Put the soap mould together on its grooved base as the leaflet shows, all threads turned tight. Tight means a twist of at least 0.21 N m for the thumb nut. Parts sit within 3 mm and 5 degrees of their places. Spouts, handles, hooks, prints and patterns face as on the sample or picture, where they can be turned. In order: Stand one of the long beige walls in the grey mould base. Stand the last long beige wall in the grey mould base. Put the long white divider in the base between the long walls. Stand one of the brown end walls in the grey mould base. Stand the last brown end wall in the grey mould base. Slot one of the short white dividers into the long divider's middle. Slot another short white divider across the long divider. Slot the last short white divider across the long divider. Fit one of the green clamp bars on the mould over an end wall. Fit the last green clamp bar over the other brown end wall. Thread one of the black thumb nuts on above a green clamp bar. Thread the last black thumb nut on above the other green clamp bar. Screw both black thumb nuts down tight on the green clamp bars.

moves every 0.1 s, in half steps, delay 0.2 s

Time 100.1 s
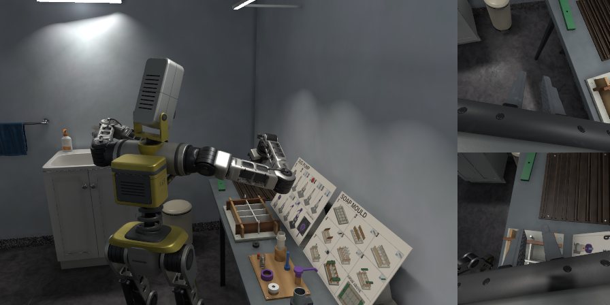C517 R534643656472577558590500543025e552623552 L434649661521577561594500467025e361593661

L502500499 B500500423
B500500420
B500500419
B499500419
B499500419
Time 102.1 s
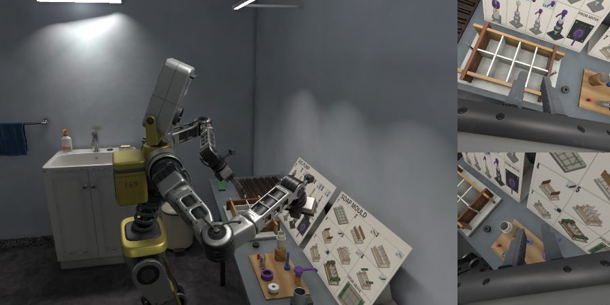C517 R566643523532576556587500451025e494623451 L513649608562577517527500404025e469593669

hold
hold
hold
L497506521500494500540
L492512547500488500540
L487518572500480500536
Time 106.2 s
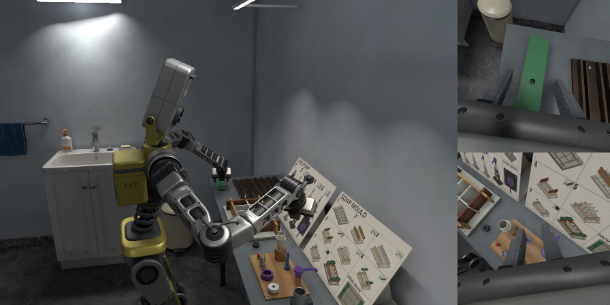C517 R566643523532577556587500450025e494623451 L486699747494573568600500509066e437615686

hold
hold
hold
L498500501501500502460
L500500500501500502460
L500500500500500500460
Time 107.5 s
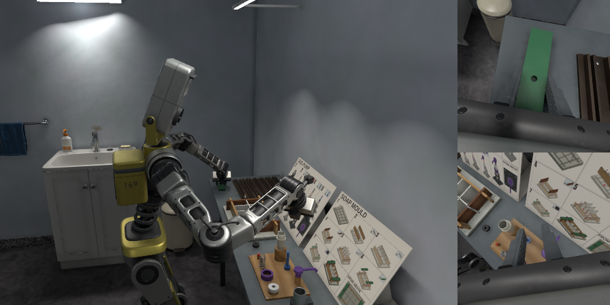C517 R566643523532577556587500450025e494623451 L486701747494573568600500509039e438617686

L502402495500502500500e460448514
L506400486500508500500
L513418469500516500500
L523450448500526500500
L530478435500534500500
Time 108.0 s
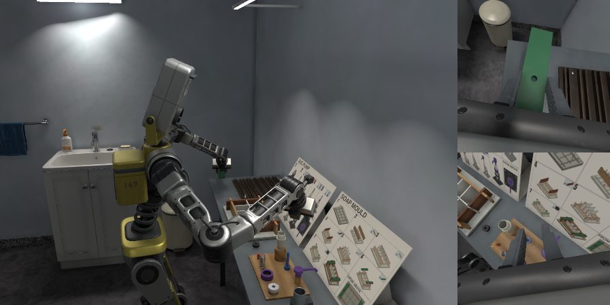C517 R566643523532577556587500450025e494623451 L487677744497573568600500504039e425604689

L531494433500536500500
L530500431500536500500
L530502431500536500500
L531500428500536500500
L531500428498536501500
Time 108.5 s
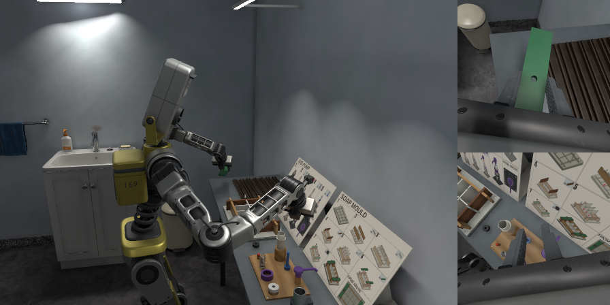C517 R566643523532577556587500450025e494623451 L495672726519573566596500472039e418604690

L531500428498536501500
L531500428500536500500e496496502
L529500429500536500500e503494501
L531500428500536500500
L530502427500536500500
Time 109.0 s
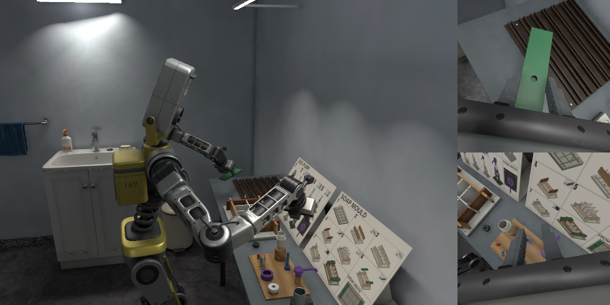C517 R566643523532577556587500450025e494623451 L504672707540573556581501442039e417603690

L528500427500536500500
L528500427497536499500
L527500426497536499500
L527500426500536500500
L527500426500536500500e523492502
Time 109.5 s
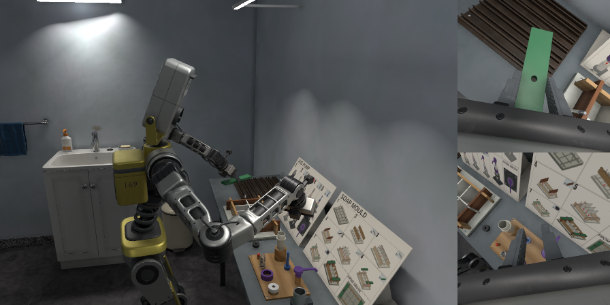C517 R566643523532577556587500450025e494623451 L512672687556573538557500418039e419604690

L527500426500536500500
L527502428500536500500
L521512440500530500500
L514524457500520500500
L508530476500512500500
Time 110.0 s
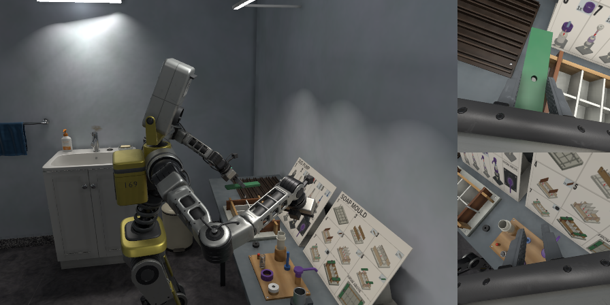C517 R566643523532577556587500450025e494623451 L519673667565573518526500403039e426603689

L503524492
L500514500
hold
hold
hold
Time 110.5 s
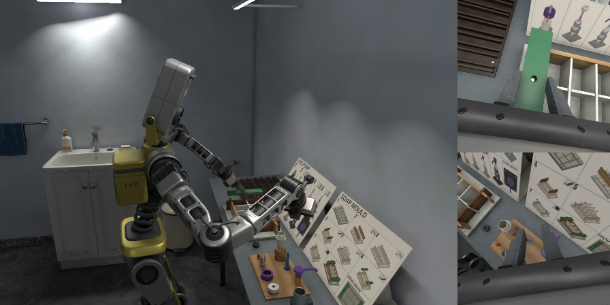C517 R566643523532577556587500450025e494623451 L520678662567573513518500402039e429605689

L500504500
L503508501499500498500
L503512501
L501514502
L500518500
L499522498
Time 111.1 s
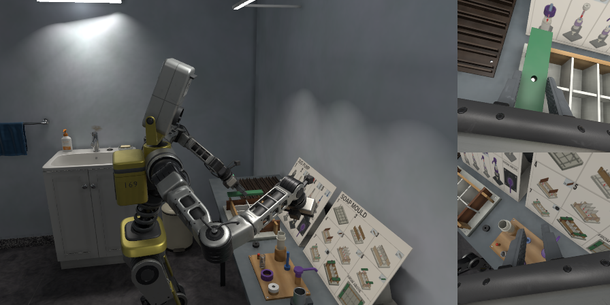C517 R566643523532577556587500450025e494623451 L521680662567573513518500402039e430607689

L500520500
L500518500
hold
hold
hold
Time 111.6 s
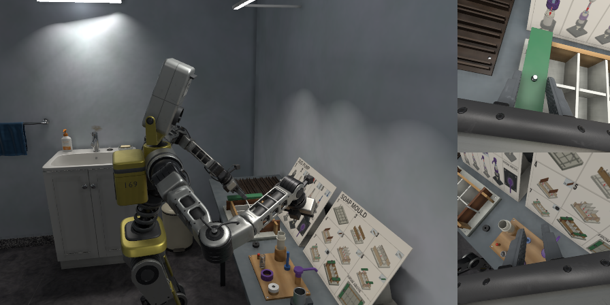C517 R566643523532577556587500450025e494623451 L521685662567573513519500402039e431609688

L500500500500500500500
hold
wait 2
R500500500500500500526 L500500500500500500527
hold
hold
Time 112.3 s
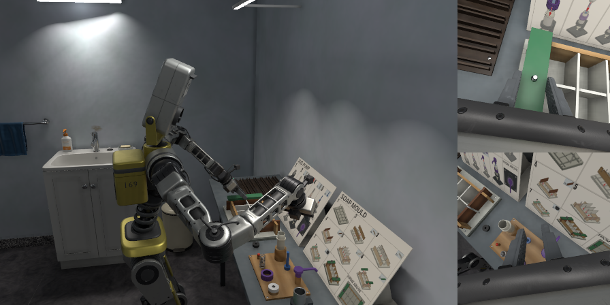C517 R566643523532577556587500450034e494623451 L521685662567573513519500402044e431609688

hold
hold
Re503508505
Re503520510
Re502526513
R496506497500504500500 L500494500
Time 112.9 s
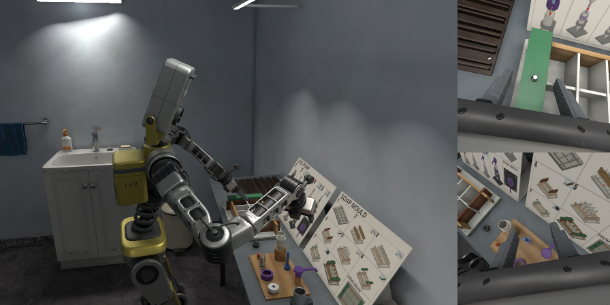C517 R566643523532577556587500450051e494625452 L521685662567573513519500402066e431609688

R488520490500510500500e477504485 L500478500
R479534481500518500500e461492471 L500456500
R469546475500524500500e445476458 L500436500
R466552472500528500500 L500424500
R467554474500528500500e450468467 L498424496
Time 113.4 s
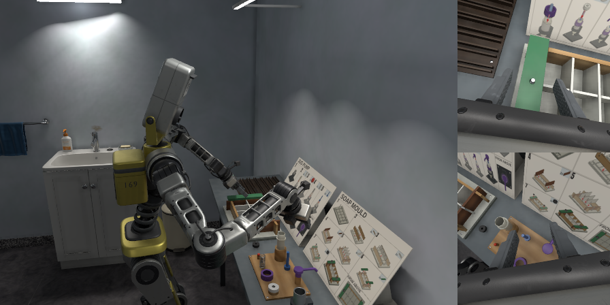C517 R562650519539576551580500440051e486624447 L521676662567573513519500402066e428605689

R468552476500526500500e452500480 L499428494
R464556473500526500500e446534491 L502434486499500503500
R460564466501532502500 L503446461498502505500
R459568463499536503500 L502462441499504507500
R459566463498536501500 L502482445499502507500
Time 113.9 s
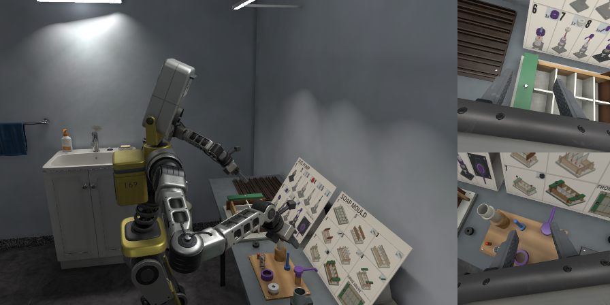C517 R553665512551576540561500421051e471628442 L521657658566574512518500402066e426599689

R461558464499536498500 L502496463e534486492
R467550465500538500500 L500502482499500503500e520490495
R474540466498538501500
R481530467498536501500
R486524469500536500500
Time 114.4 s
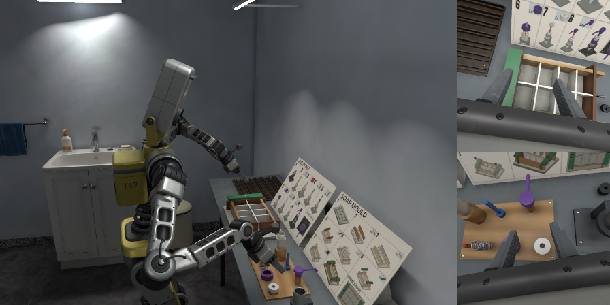C517 R543680502562576519529500404051e453643447 L521655649563577511517500401066e432596688

R493514468500536500500
R496506471500534500500
R499502476500530500500e499520521
R501500479498528501500e529470477
R502500481498524501500e568406430
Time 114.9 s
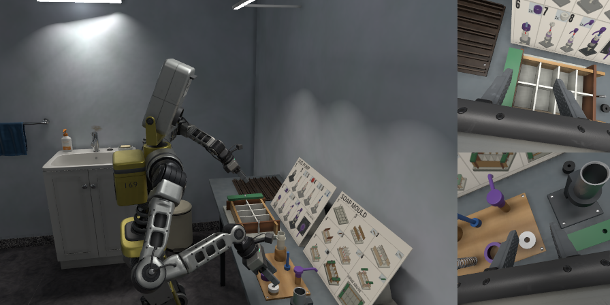C517 R541683494565576498497500400051e447651454 L521655649563577511517500401066e432596688

R499502485501520502500e589370424 L502500499
R498502492504518503500e601364447
R500500491503520501500e616354473
R500500478499524498500e590390492
R500498469499532498500e530476503
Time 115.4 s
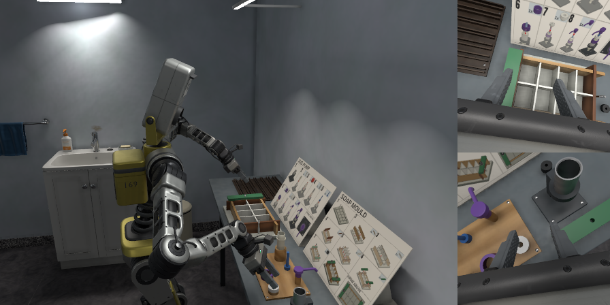C517 R541683490562577486478500403051e471619439 L521655649563577511517500401066e432596688

R498498470500536500500
R499500471500536500500
R499500471500536500500
R497500472500538500500
R495500471500538500500
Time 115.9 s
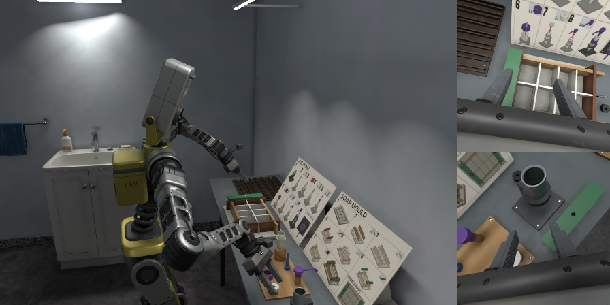C517 R541683483556576468451500413051e473621441 L521655649563577511517500401066e432596688

R495500471500536500500e503532514
R495500473500536500500e514516511
R495500473500536500500e521506510
R495500473500536500500e521504510
R495500473500536500500e519506511
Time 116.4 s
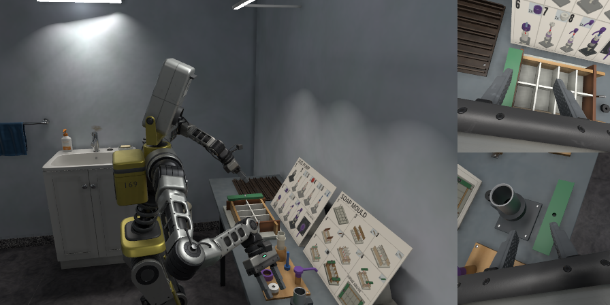C517 R539683475540576450422500438051e475631445 L521655649563577511517500401066e432596688

R496500475500536500500e519506511
R495500476500536500500e520500508
R495508476500536500500e518502509
R495522476500536500500e514510511
R495534480500528500500e513510512
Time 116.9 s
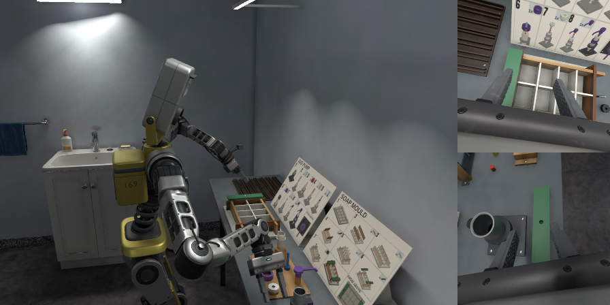C517 R538684468521576439405501468051e480632447 L521655649563577511517500401066e432596688

R499540489500514500500e511506508
R501532497500504500500e509502504
R500516500
R500504500500500500500
hold
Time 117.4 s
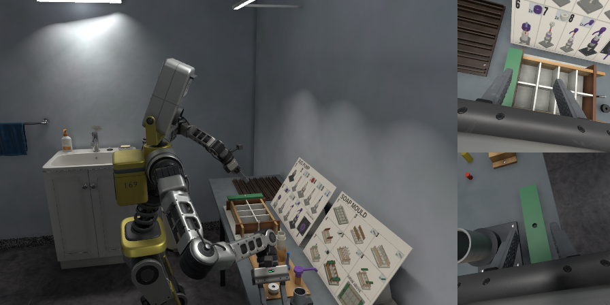C517 R537692465512576437402500482051e482634449 L521655649563577511517500401066e432596688

hold
R500522500e504502503
R500544500e505506506
R500548500e508506507
R500538500e510502506
R500522500
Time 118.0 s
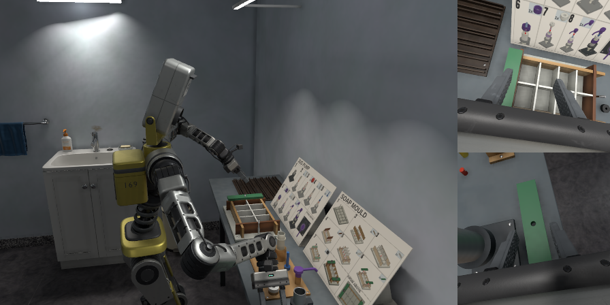C517 R537698465512576437402500482051e484635450 L521655649563577511517500401066e432596688

hold
hold
hold
R500500500501500502460
R500500500501500502460
R500500500500500500460
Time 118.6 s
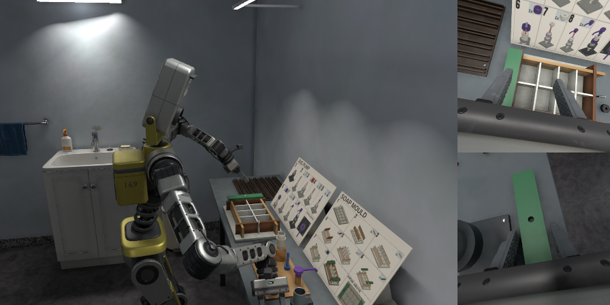C517 R537702465512576437402500482051e484635450 L521655649563577511517500401066e432596688

hold
R500500500500500500460
R500500500500500500490
R500500500500500500490
R500500500500500500490
R500488500
R500466500
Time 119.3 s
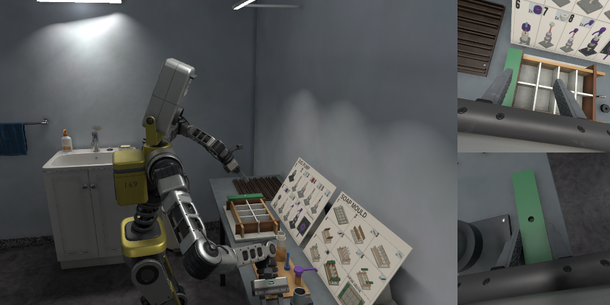C517 R537702465512577437402500482039e484635450 L521655649563577511517500401066e432596688

R502436499
R500410500
R499394503
R498390505500498500500
R500406518500494500500
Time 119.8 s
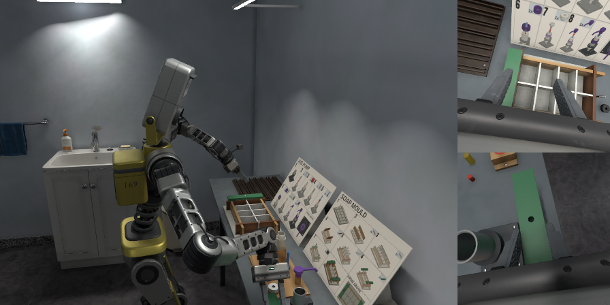C517 R537686465512577437402500481039e485628447 L521655649563577511517500401066e432596688

R499436538498486501500e513492504
R499456556498480501500e526494512
R498472566500476500500e535486516
R497488573500474500500e542486521
R497500582500472500500e550486528
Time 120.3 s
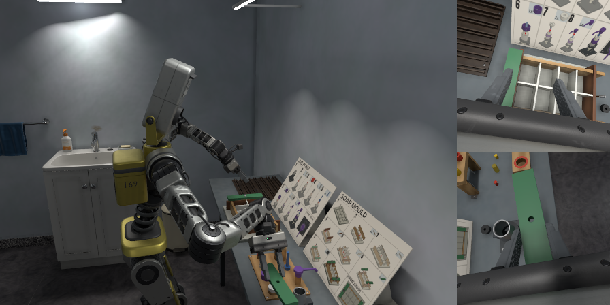C517 R537666477521577439406500467039e490619447 L521655649563577511517500401066e432596688

R498502593500468500500e560484539
R496500603500464500500e566488550
R495498606500462500500e566490559
R494500608500462500500e565492566
R494500608501462502500e560494570
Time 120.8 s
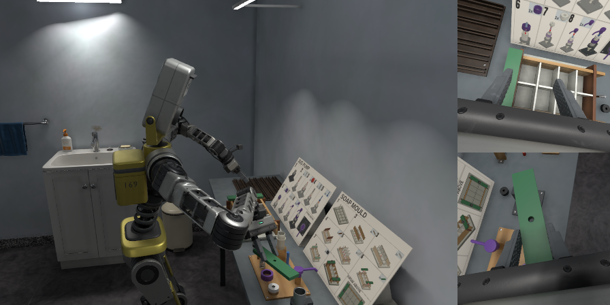C517 R536666503539576448421500439039e506616459 L521655649563577511517500401066e432596688

R494500608501462502500e556492579
R495500610502462499500e553480583
R493500611502462499500e551462591
R492500609500462500500e544450596
R492500609500460500500e534442599
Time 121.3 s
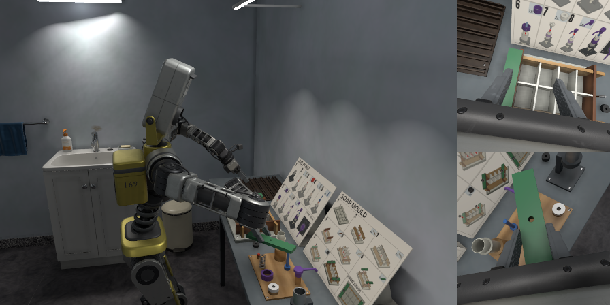C517 R534666533555576466447500415039e522611482 L521655649563577511517500401066e432596688

R492500609500462500500e524454596
R492500609501462502500e512478586
R491500610501462502500e507494575
R491498610502462499500e504498570
R491500610502462499500e499498568
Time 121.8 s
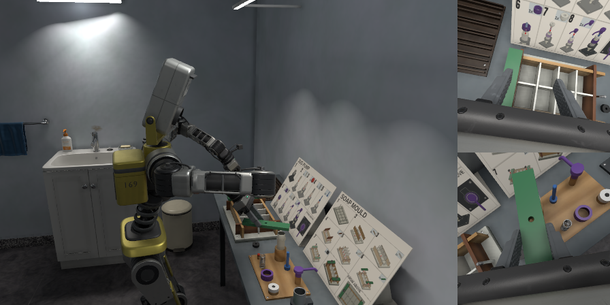C517 R532666563563576487481499402039e528602508 L521655649563577511517500401066e432596688

R490502608500462500500
R491512601500464500500
R491528588502468499500
R494546555502480499500
R497556521
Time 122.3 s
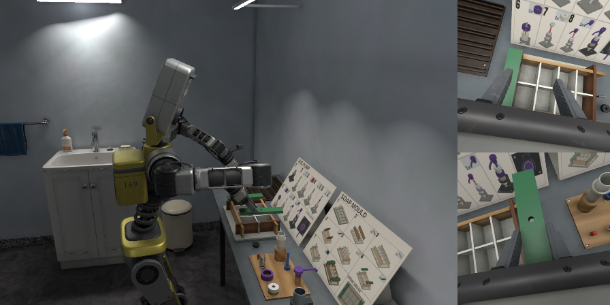C517 R529669591564576509515499401039e526604525 L521655649563577511517500401066e432596688

R501544502
R501526497
hold
hold
R500500500
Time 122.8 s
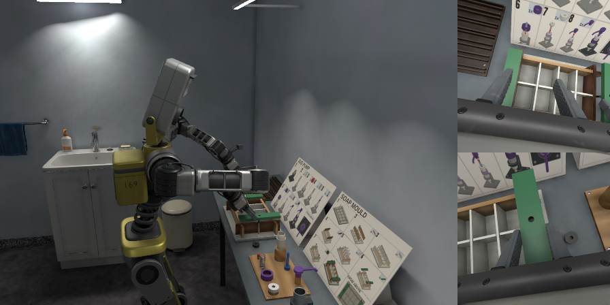C517 R529678593564576511518500402039e525610528 L521655649563577511517500401066e432596688

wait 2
R497502499500498500500
R496506497
R498512496e499500503
R499516498
R500520500
R500524500
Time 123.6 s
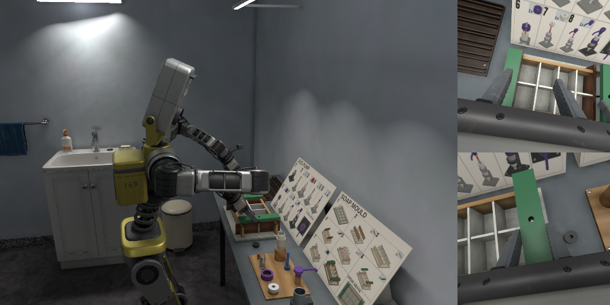C517 R529680593564576512519500402039e525610528 L521655649563577511517500401066e432596688

R500522500
R500518500
hold
hold
hold
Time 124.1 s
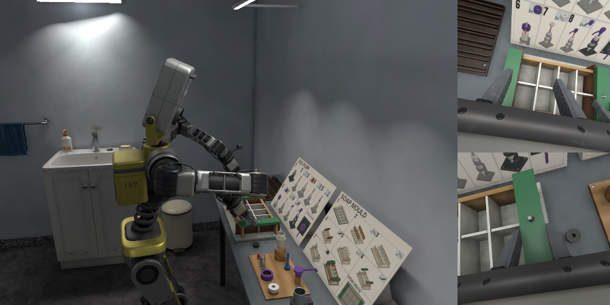C517 R529685593564576512519500402039e525613528 L521655649563577511517500401066e432596688

R500500500
hold
hold
hold
R500500500500500500527 L500500500500500500490
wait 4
